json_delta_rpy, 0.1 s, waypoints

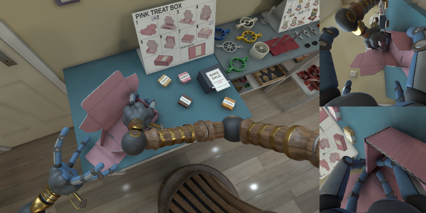R 661 -106 55, 56 -53 -64, 47 84 -28, 40, tips 0 -30 179, 29 0 179, 0 30 179, -35 -2 181. L 613 166 128, 8 -100 4, -71 -8 -70, 195, tips 0 124 169, 124 0 170, 0 -124 170, -125 -1 169. Base. Camera 388 53 763, 26 -28 -93, -71 -71 2

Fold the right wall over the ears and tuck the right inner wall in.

{"right": {"position": {"x": -1.7, "y": 0.7, "z": -14.9}, "rotation": {"roll": 0.8, "pitch": 2.6, "yaw": 0.7}, "thumb": {"thumb_x": 0.0, "thumb_y": 1.7, "thumb_z": -0.7}, "index": {"index_x": 7.1, "index_y": -7.8, "index_z": 2.7}, "middle": {"middle_x": 0.0, "middle_y": 0.1, "middle_z": 0.0}, "ring": {"ring_x": 43.0, "ring_y": 21.0, "ring_z": -26.0}}, "left": {"position": {"x": 0.1, "y": 17.2, "z": -8.9}, "rotation": {"roll": 7.3, "pitch": 0.7, "yaw": -0.5}, "thumb": {"thumb_x": 0.0, "thumb_y": -12.8, "thumb_z": 8.7}, "index": {"index_x": -11.2, "index_y": 0.0, "index_z": 7.5}, "middle": {"middle_x": 0.0, "middle_y": 12.2, "middle_z": 7.5}, "ring": {"ring_x": 10.1, "ring_y": 0.8, "ring_z": 7.3}}, "base": {"forward": -0.2, "left": -0.4, "turn_left": 0.0}}
